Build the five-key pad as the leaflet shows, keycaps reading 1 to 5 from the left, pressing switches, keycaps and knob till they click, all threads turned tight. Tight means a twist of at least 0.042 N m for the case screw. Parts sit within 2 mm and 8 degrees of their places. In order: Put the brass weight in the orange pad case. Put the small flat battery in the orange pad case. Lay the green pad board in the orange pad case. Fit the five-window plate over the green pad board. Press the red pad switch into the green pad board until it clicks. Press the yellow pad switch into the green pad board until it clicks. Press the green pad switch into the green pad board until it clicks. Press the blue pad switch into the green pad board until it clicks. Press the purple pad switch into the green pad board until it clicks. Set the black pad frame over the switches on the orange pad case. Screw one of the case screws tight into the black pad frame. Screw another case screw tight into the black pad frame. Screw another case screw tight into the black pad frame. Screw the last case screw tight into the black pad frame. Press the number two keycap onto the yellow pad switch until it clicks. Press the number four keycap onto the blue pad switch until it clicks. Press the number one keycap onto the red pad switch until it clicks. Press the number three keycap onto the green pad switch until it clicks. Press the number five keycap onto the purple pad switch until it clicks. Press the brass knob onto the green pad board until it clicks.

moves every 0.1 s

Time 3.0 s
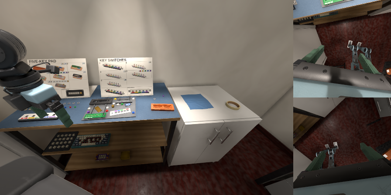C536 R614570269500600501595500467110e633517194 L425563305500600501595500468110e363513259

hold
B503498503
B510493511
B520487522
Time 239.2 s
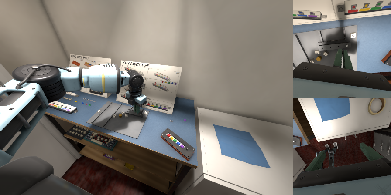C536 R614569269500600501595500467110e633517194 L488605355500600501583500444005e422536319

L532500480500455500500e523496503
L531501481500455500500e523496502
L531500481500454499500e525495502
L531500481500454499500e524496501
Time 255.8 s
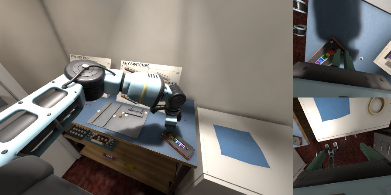C536 R614569269500600501595500467110e633517194 L529611330501600500520500598012e456534317

hold
hold
L500499500500500500488
hold
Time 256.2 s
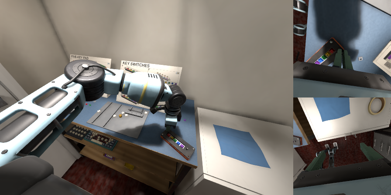C536 R614569269500600501595500467110e633517194 L529611330501600500520500598006e456534317

hold
hold
L500500500500504500500
L500500500500523500500
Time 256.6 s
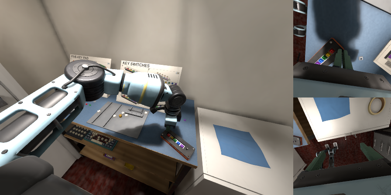C536 R614569269500600501595500467110e633517194 L529611330501600500527499596005e456534317

L500500500500543500500
L500500500500552500500e499504501
L500500499500554500500
L500500499500554500500
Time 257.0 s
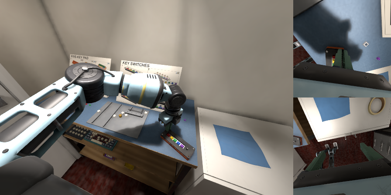C536 R614569269500600501595500467110e633517194 L529611330501600500587499549005e455536318

L500500499500555500500e499505501
L501500500500554500500
L501500500500555500500e499503500
L500500500500555500500
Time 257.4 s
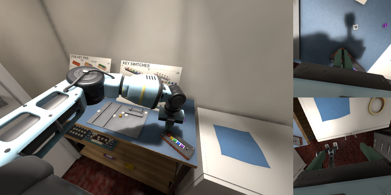C536 R614569269500600501595500467110e633517194 L529611330501600500595499469005e455539318

L500500500500555500500
L500500500500554500500e499504501
L500500500500554500500
L500500500500554500500e499502500
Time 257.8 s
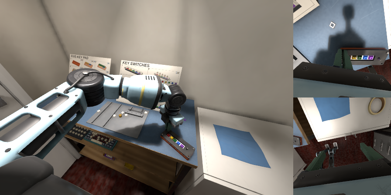C536 R614569269500600501595500467110e633517194 L529611330501600500542499409005e454540318

L500500500500555500500
L500500500501555500500
L500500500501554500500e498501500
L500500500500554500500
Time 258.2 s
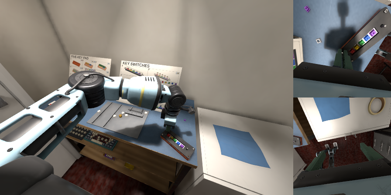C536 R614569269500600501595500467110e633517194 L529611330501600500460501408005e454542319

L500500500500554500500
L500500501500554500500e499501500
L500500501501554500500
L500500501501554500500
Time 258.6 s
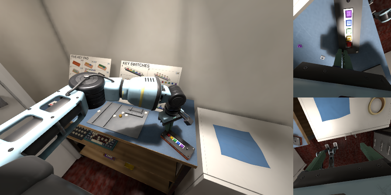C536 R614570269500600501595500467110e633517194 L529611330501600500406501467005e454543319

L500500500500554500500e498501500
L500500500500555500500
L500500500500554500500
L500500500500554500500e499501500
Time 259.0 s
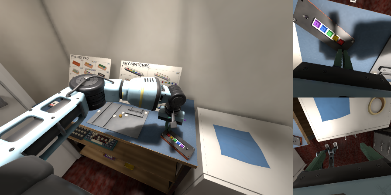C536 R614569269500600501595500467110e633517194 L529611330501600500412501547005e454545319

L500500500500555500500
L500500500500554500500
L500500500500551500500e499501500
L500499500500531500500
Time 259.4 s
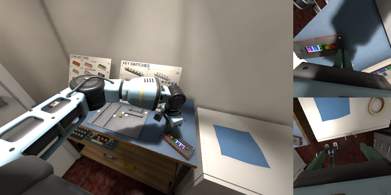C536 R614569269500600501595500467110e633517194 L529611330501600500468500595005e454545319

hold
L501499500500502499500
hold
L500499499500500500500
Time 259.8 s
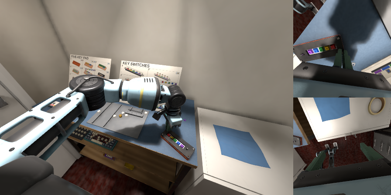C536 R614569269500600501595500467110e633517194 L529611330501600500472500596005e454545319

L500500499500500500510
L500500500500500500507
L500500500
hold
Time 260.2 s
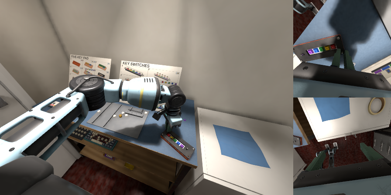C536 R614569269500600501595500467110e633517194 L529611330501600500472500596012e454545319

L500500500500496500500
L500500500500477500500
L500500500500456500500e501497500
L500500500500448500500
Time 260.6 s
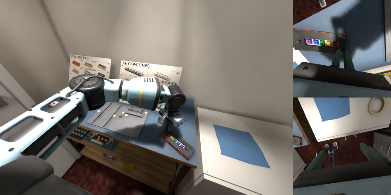C536 R614569269500600501595500467110e633517194 L529611330501600500433501574012e454545319

L500499500500446500500
L499500500500446500500e500497500
L500500500500445500500
L500500500499445500500e502498500
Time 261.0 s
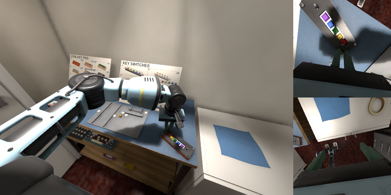C536 R614569269500600501595500467110e633517194 L529611330501600500400501501012e454544319

L500500500499446500500
L500500500500446500500e502497500
L500500500500445500500
L500500500500446500500e500495499
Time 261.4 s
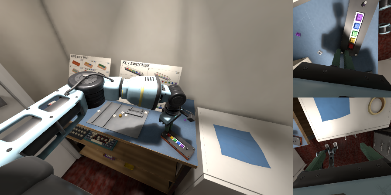C536 R614569269500600501595500467110e633517194 L529611330501600500432501427012e454543319

L500500500500446500500
L500499500500445500500
L500501500499446500500e501498500
L500500500500445500500
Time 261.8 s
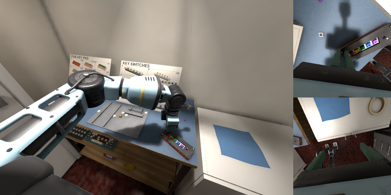C536 R614569269500600501595500467110e633516194 L529611330501600500508500400012e454542318

L500500500500445500500e502496500
L500499500500446500500
L500499500500445500500e501495499
L500499500500446500500
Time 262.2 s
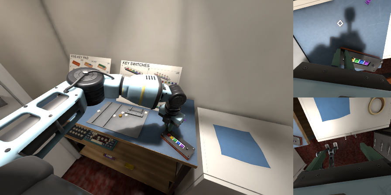C536 R614569269500600501595500467110e633517194 L529611330501600501579500439012e455540318

L500501500500446500500e501496499
L499502499499446500500
L500499500500446499500e500496500
L500500500500445500500
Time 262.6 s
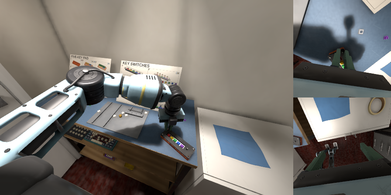C536 R614569269500600501595500467110e633516194 L529611330501600500599499517012e455538318

L500500500500445500500e502494499
L500500500500446500500
L500500500500446500500e502494499
L500500500500446500500
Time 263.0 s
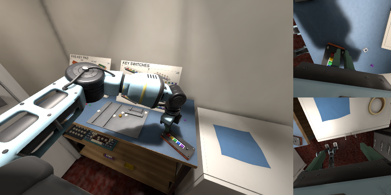C536 R614569269500600501595500467110e633516194 L529611330501600500554499584012e456535317

L500499500500449500500e501492498
L500500500500469500500
L500500501500489500500
hold
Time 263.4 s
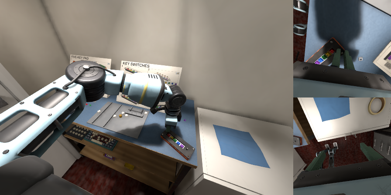C536 R614570269500600501595500467110e633517194 L529611330501600500519500598012e457535317

hold
L500500500500500500488
hold
hold
hold
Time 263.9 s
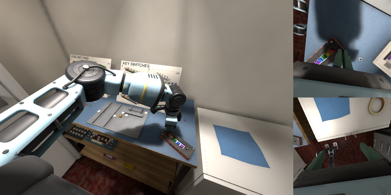C536 R614570269500600501595500467110e633517194 L529611330501600500518500598005e457534317

L500500499500504500500
L500500499500523500500
L500500499500544500500
L500500499500553500500e498504501
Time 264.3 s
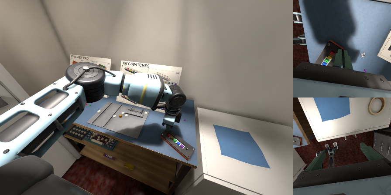C536 R614570269500600501595500467110e633517194 L529611330501600500551499586005e456536317

L500500499500554500500
L500500499500554500500
L500500499499554500500e498505501
L500500499499555500500
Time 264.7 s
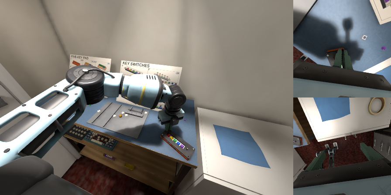C536 R614569269500600501595500467110e633517194 L529611330501600500598499521005e455538318

L500500500500554500500e500505501
L500500500500554500500
L500500500500554500500e499502500
L500500500500555500500
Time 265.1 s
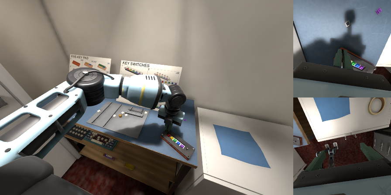C536 R614569269500600501595500467110e633517194 L529611330501600500582499442005e455540318

L500500500500555500500
L500500500500555500500e500504501
L500500500500554500500
L500500500501554500500e498501500
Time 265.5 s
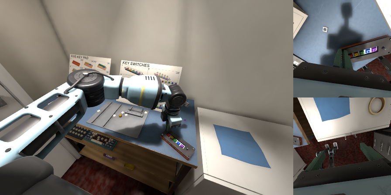C536 R614569269500600501595500467110e633517194 L529610330501600500513500401005e454541318

L500500501501555500500
L500500501500555500500
L500500501500554500500e498501500
L500500501500553500500
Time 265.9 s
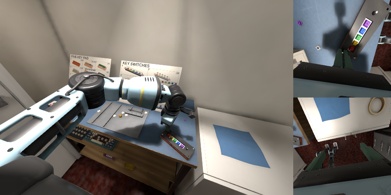C536 R614569269500600501595500467110e633517194 L529611330501600500435501424005e454543319

L500500501501554500500
L500500500501555500500e498501500
L500500500501555500500
L500500501500555500500
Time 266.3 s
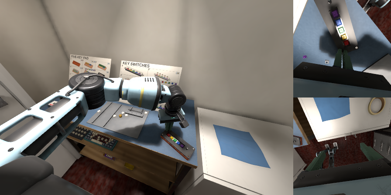C536 R614569269500600501595500467110e633517194 L529611330501600500400501497005e454544319

L500500501500554500500e499500500
L500500500500554500500
L500500500501554500500
L500500500500554500500e499501500
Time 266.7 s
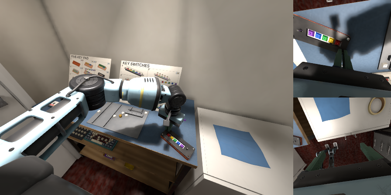C536 R614569269500600501595500467110e633517194 L529611330501600500430500571005e454545319

L500500500500551500500
L500500500500532500500
hold
L501500499500502500500
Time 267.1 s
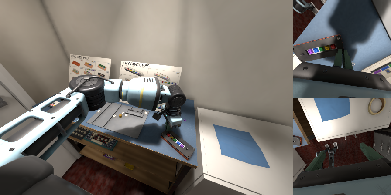C536 R614569269500600501595500467110e633517194 L529611330501600500472500596005e454545319

hold
L500500499500500500510
L500500499500500500507
hold
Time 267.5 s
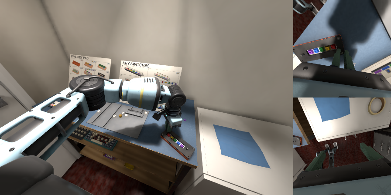C536 R614569269500600501595500467110e633517194 L529611330501600500472500596012e454545319

hold
L500500501500496500500
L500500501500477500500
L501500500500457500500e501498500
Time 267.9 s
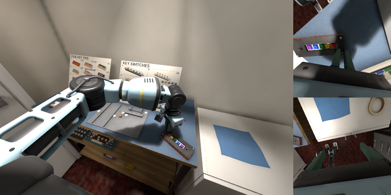C536 R614569269500600501595500467110e633517194 L529611330501600500450500587012e454546319

L500500500500449500500
L500500500500446499500e500496500
L500500500500446499500
L500500500499447500500
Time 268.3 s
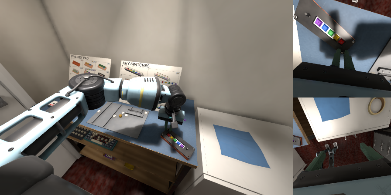C536 R614569269500600501595500467110e633517194 L529611330502600500403501523012e454544319

L500501500499447500500e502498500
L500500500500447500500
L500500500500447500500
L500500500500446500500e500495499
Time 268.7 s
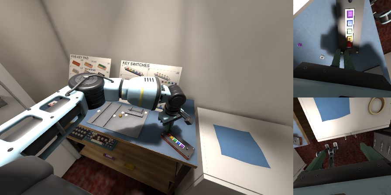C536 R614569269500600501595500467110e633517194 L529611330501600500416501446012e454544319

L500500501500446500500
L500499500500447500500
L500501499499448500500e501498500
L500500500499447500500
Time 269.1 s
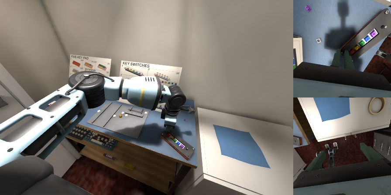C536 R614569269500600501595500467110e633517194 L529611330501600500482500402012e454542318

L500500500500446500500
L500500500500446500500e502497500
L500501500500447500500
L500501500500451500500e500495499
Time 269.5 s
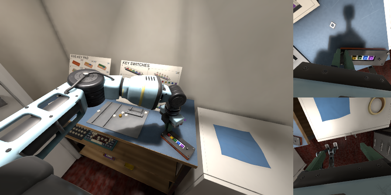C536 R614569269500600501595500467110e633517194 L529611330501600501559500419012e455541318

L500501500499470500500
L500501500499489500500
L500501500500498500500
hold
